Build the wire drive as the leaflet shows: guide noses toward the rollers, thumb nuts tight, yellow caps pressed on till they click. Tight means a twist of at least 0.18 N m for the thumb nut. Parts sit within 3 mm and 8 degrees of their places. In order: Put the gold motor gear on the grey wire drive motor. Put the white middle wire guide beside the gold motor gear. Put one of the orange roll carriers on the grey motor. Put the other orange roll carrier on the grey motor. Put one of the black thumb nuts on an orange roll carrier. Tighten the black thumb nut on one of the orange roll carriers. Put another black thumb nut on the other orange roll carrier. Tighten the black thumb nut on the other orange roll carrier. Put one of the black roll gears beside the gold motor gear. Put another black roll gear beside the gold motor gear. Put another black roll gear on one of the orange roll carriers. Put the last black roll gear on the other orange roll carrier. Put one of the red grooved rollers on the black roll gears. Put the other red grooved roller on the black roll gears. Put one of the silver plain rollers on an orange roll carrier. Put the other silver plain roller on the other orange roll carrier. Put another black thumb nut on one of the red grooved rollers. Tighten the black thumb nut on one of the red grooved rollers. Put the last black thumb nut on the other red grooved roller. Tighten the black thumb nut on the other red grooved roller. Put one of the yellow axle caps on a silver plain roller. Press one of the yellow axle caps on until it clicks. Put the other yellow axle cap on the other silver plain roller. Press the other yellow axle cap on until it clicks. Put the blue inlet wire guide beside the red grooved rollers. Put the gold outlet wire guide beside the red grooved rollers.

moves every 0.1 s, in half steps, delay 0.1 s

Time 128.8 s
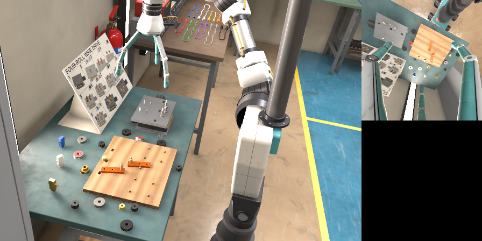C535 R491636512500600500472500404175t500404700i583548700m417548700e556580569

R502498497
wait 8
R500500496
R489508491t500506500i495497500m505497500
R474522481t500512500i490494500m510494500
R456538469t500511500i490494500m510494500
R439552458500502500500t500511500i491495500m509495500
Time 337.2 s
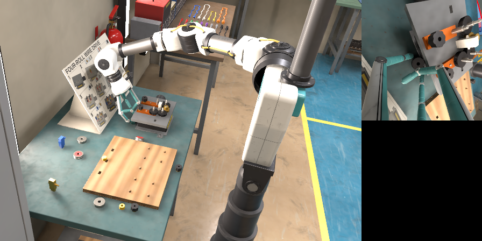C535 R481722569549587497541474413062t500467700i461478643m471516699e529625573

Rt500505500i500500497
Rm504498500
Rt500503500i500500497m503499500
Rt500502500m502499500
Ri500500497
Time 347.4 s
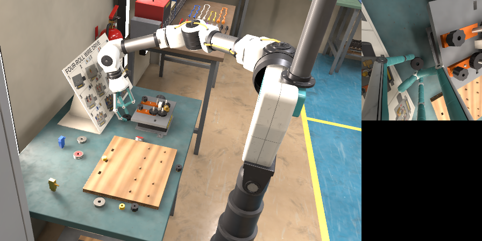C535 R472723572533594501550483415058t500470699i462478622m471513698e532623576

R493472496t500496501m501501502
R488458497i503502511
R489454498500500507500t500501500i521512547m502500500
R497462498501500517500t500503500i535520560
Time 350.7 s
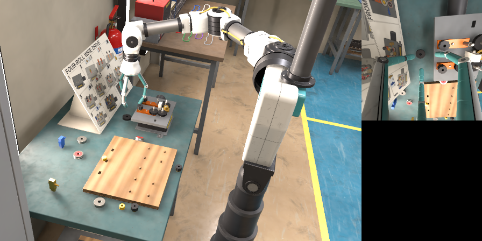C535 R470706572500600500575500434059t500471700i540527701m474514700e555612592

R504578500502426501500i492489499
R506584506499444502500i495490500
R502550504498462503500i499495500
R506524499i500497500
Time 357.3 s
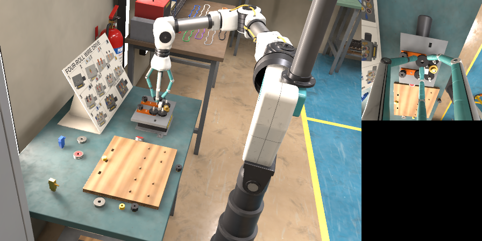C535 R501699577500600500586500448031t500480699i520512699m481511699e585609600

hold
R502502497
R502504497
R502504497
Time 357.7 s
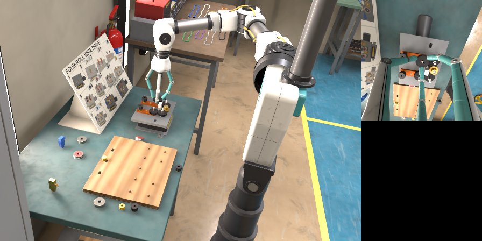C535 R501700577500600500586500448031t500480699i520512699m481511699e585610600

R501504498
R501506498
R501508498
R502510497
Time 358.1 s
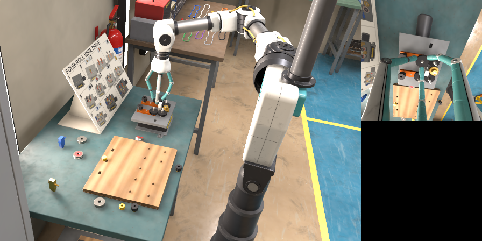C535 R501701577500600500586500448031t500480699i520512699m481511699e585610600

R502510497
R502510497
R499508497
R499508497
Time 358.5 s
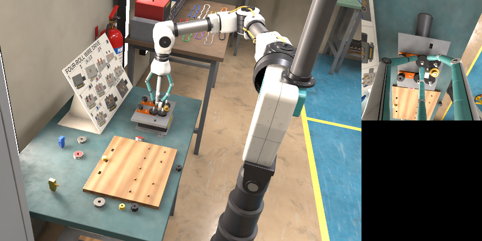C535 R501704577500600500586500448031t500480699i520512699m481511699e584611600

R501506498
Rt500511497i482489493m518491493
R502500497
hold
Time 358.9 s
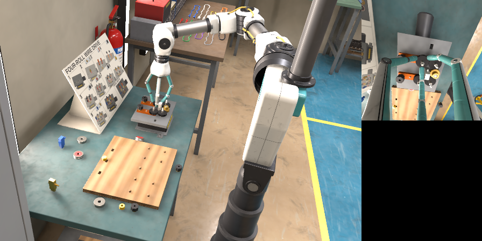C535 R501705577500600500586500448031t500480699i520512699m481511699e584611600

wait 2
Rt500509498i487492496m514493496
Rt500503499i495497499m505498499
Rt500499500i500501500m499500500
Rt500499500i501501500m499501500
Rt500499500i501501500m499501500
Rt500498500i502501500m498501500
Rt500494500i504502500m496502500
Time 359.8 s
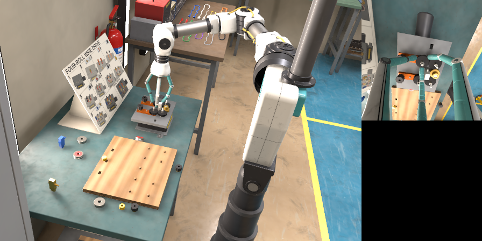C535 R501705577500600500586500448036t500477699i522513699m479512699e584611600

Rt500492500m496502500
Rt500493500i502501500
Rt500496500
Rt500499500m499500500
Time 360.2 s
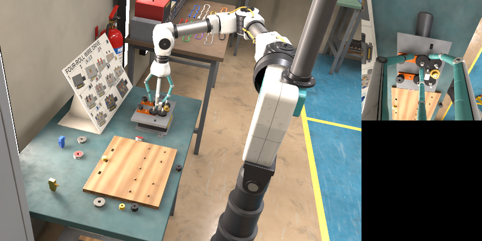C535 R501705577500600500586500448047t500468699i526515699m475515699e584611600

Rt500502500
R501494498
R501478498
R499456494
R488434482
R474422467
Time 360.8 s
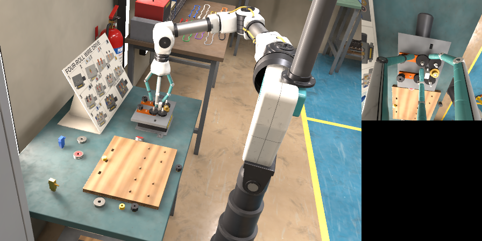C535 R501703577500600500586500448046t500470699i526515699m475515699e584610600

R451434440500498500500e445478493
R429456418e415480483
R414480401e392486475
R408496395500498500500e383490467
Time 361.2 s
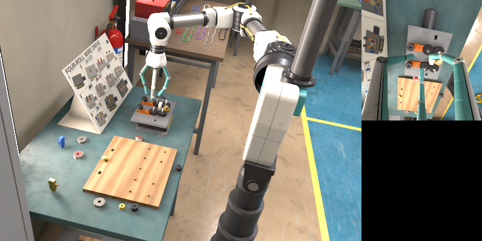C535 R494692570500600500586501449046t500470699i526515699m475515699e577607599

R408506393
R409510394
R409516394499498502500
R410520396
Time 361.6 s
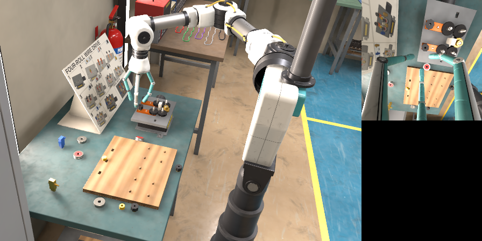C535 R479693553500600500586500449046t500470699i526515699m475515699e556606592

R410526396
R410528396499498502500
R410530396
R412534397
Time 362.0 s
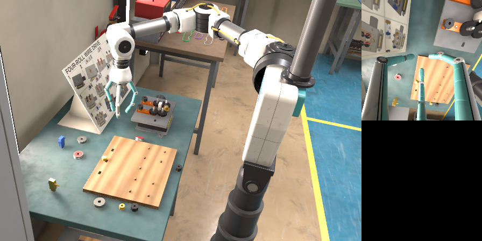C535 R461698534500600500587499451046t500470699i526515699m475515699e533609579

R413536399501498503500
R415542400e413526406
R417546401
R419552405501498503500
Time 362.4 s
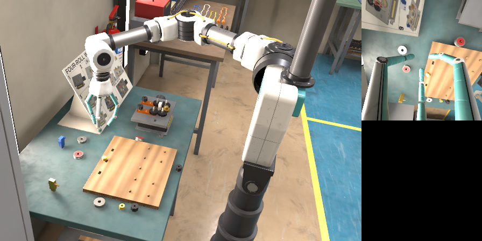C535 R447704518500600500587500451046t500470699i526515699m475515699e518613563

R427554414
R439556429
R459554450
R474546467
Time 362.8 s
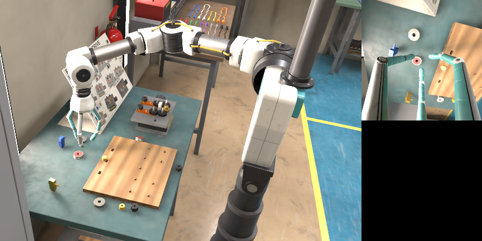C535 R436712506500600500588500452046t500470699i526515699m475515699e510619550

R489530484
hold
R499504497500498500500
R501498498
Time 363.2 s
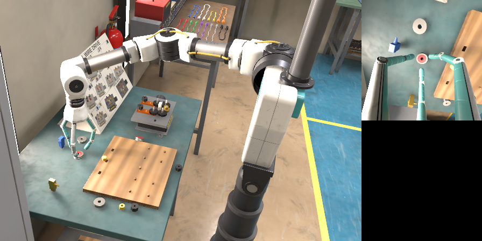C535 R432719502499600500588500452046t500470699i526515699m475515699e508623545

hold
hold
R502504497
R502512497
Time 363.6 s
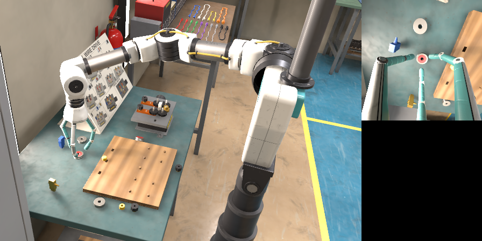C535 R432719502500600500588500453046t500470699i526515699m475515699e508623544

R502522497502502501500
R501524498
R501522498
R501516498500500500500
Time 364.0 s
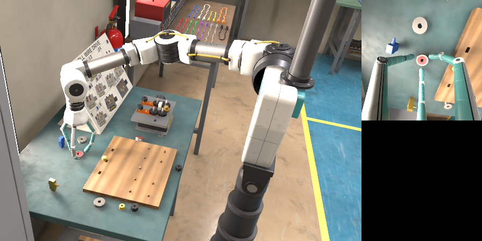C535 R432722502500600500588500452046t500470699i526515699m475515699e508624544

R502510497
hold
hold
hold
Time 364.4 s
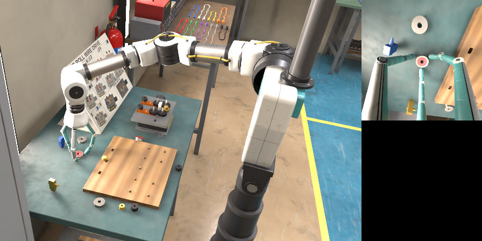C535 R432724502500600500588500452046t500470699i526515699m475515699e508626543

Rt500502500i498499500m502499500
Rt500504500i496498500m504498500
Rt500504500i496498500m504498500
Rt500504500i496498500m504498500
Rt500504500i496497500m504498500
Rt500504500i496497500m504498500
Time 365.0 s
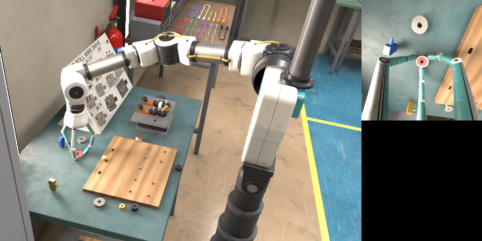C535 R432724502500600500588500452037t500475699i522513699m479512699e508626543

Rt500504500i501500500m500499500
Rt500504499i494496498m506496498
Rt500508497i486492495m513493495
Rt500508497
Ri487493496m512493496
hold
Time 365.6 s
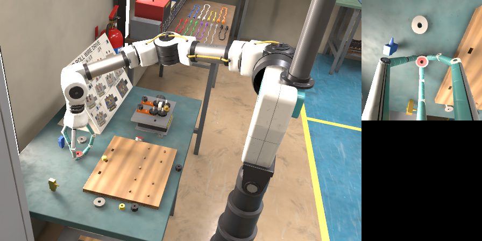C535 R432725502500600500588500452031t500478699i520511699m481511699e508626543

hold
R515484507m512494497
R527470517
R553458536500502500500
R575452553
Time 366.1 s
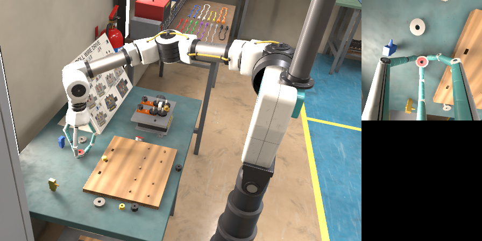C535 R434722504499600500588501452031t500478699i520511699m481511699e509625546

R594448568500504500500t500509497i486492495m514493495
R603444576501504498500t500511497i484491494m516492494
R610444581499504497500t500512497i482490494m517490494
R611446579499504497500
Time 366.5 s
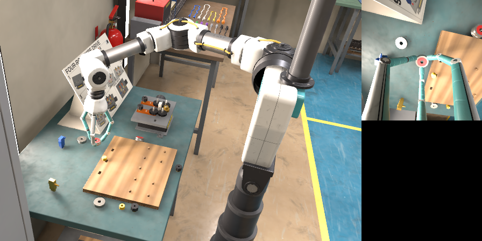C535 R451713517499600500587501450031t500479698i520511699m482511699e522616567

R613448580499506497500
R613450580m517491494e603468588
R613450580501504498500e609466585
R613452580501504498500e615470577
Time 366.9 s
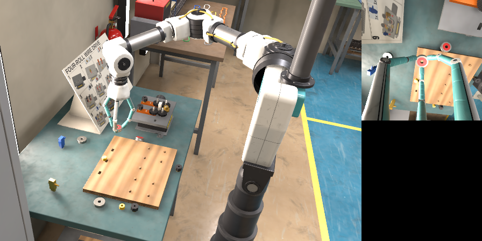C535 R469705530499600500585501448031t500479698i519511699m482511699e539610583

R613456580501504498500e622476572
R613456580499506497500
R613458580
R613462580499504497500
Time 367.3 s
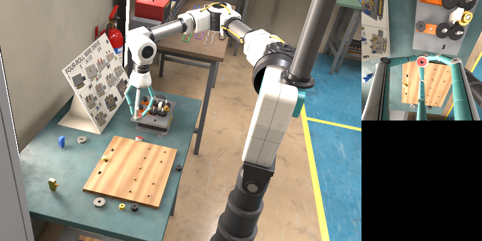C535 R488698544499600500584501446031t500479698i519511699m482511699e560607594

R604468575501504498500
R592476567501504498500
R573490550
R554502535
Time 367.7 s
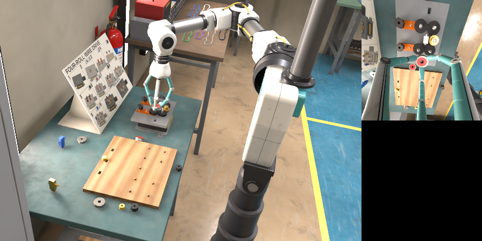C535 R502694555499600500583501444031t500479698i519511699m482511699e576607598

R532506521
hold
hold
hold
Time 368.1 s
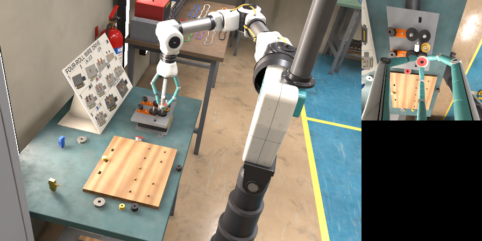C535 R507695559500600500583500444031t500479698i519511699m482511699e585608600

hold
Ri482491494
hold
R501500498
R501504498
R502508497
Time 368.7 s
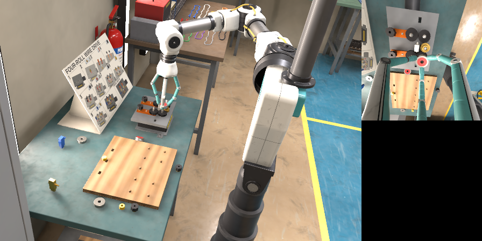C535 R507695559500600500583500444031t500479698i519511699m482511699e584608600

R502508497
R502510497
R501510498
R501510498
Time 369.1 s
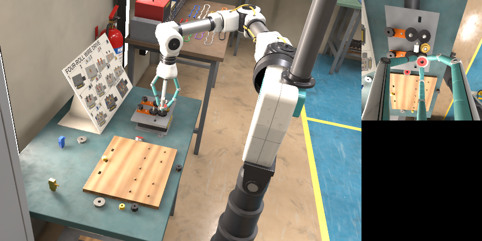C535 R507697559500600500583500444031t500479698i519511699m482511699e584609600

R499510497
R500508496
R502506497
R502504497
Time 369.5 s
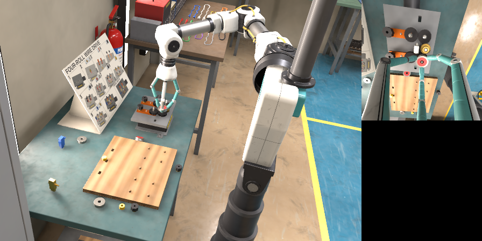C535 R507699559500600500583500444031t500479698i519511699m482511699e584609600

R502504497
R502504497
R501506498t500511497m518491494
R501504498
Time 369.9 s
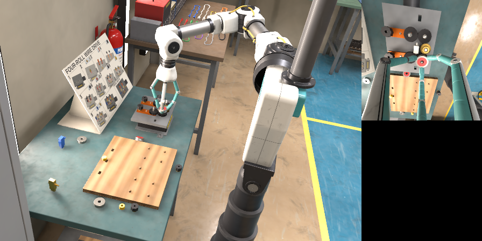C535 R507701559500600500583500444031t500479698i519512699m481511699e584610600

R501504498
R501506498
R501506498
R501506498
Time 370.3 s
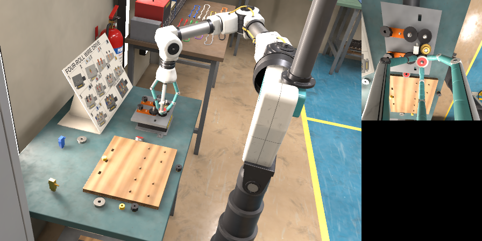C535 R507702559500600500583500444031t500479698i519512699m481511699e584610600

hold
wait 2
Rt500505498i491495497m509496497
Rt500499500i500500501m500500501
Ri501500500m499500500
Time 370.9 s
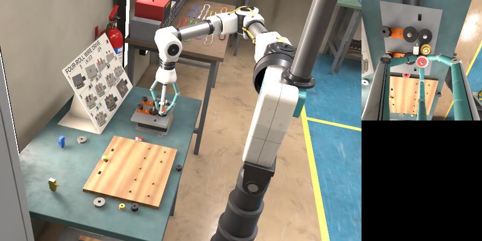C535 R507703559500600500583500444032t500478698i520512699m481511699e583610600

Rt500499500i501501500m499501500
Rt500498500i502501499m499501499
R502498497t500497500i502501500m498501500
Rt500493501i506503500m494504500
Rt500494501m494503500
Rt500495501
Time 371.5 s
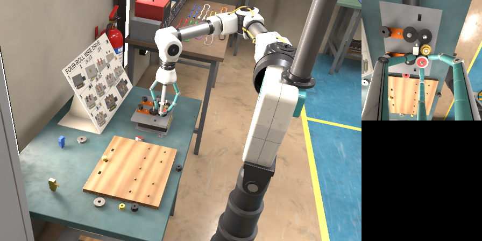C535 R507703559500600500583500444047t500471699i526515699m474516699e583610600

Rt500496500
Rt500496500
hold
R500490496t500498501e506494502
R500474496500496500500e504488500
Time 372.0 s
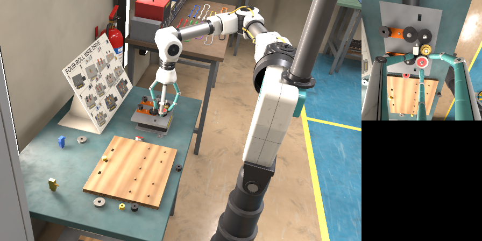C535 R507703559500600500583500444051t500467699i527516699m473516699e583610600

R495454490500488500500t500501500
R489436481500476500500
R475430465500468500500
R461434451500462500500t500501500
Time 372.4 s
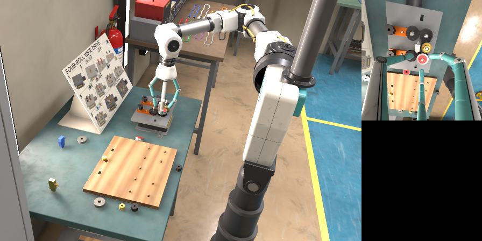C535 R507697558500600500586500449051t500467700i527516699m473516699e583608600

R450452437500458500500
R444476428501458498500
R446500432500460500500
R458524444500466500500e435504482
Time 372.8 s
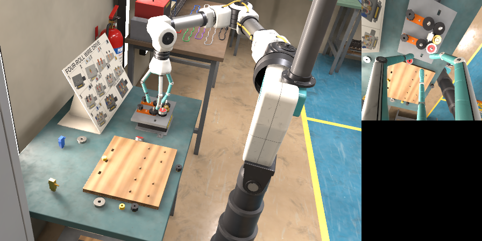C535 R499689549500600500595500469051t500468700i527516699m473516699e572605598

R473532464500476500500
R489524481500486500500
hold
hold
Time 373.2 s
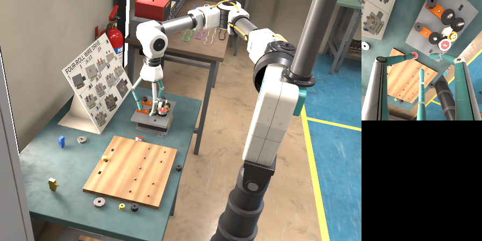C535 R493693542501600500599499485051t500468700i527516699m473516699e563606595

R502498497
hold
Rt500499500i495497501m498501500
Ri491495498
Rt500499500i491495498
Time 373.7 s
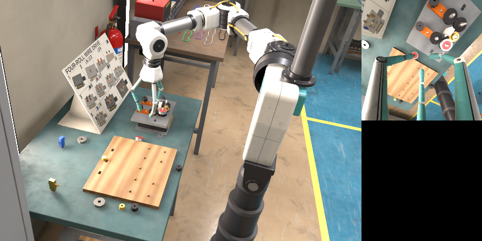C535 R493694542500600500599500485050t500468700i524514700m472516699e562606595

Ri492495498
Ri492495497
Ri492495497
Ri492495497
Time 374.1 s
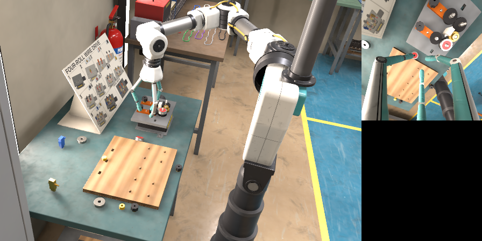C535 R493694542500600500599500485041t500467699i513507696m471517699e562606595

Ri492495497
Ri492495496
Ri492496496
Ri492496496
